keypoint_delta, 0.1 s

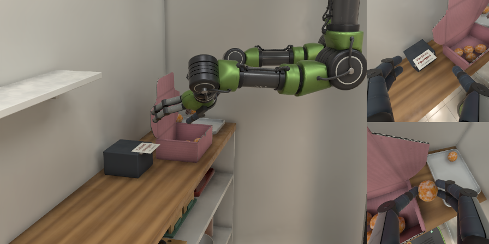R 29 418 1641, -44 75 49, 56 -20 81, 31, tips 0 -24 145, 12 23 147, -12 24 146. L -30 354 1283, -59 59 55, 79 28 55, 101, tips 0 59 146, 12 -58 146, -12 -58 146. Base. Camera 534, 0 28 96, 100 1 0

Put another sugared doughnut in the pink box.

R475492437526514503531520488t500501500i500499500m500499500 L500500500503501502496499497t500500500i500500500m500500500 B500500500
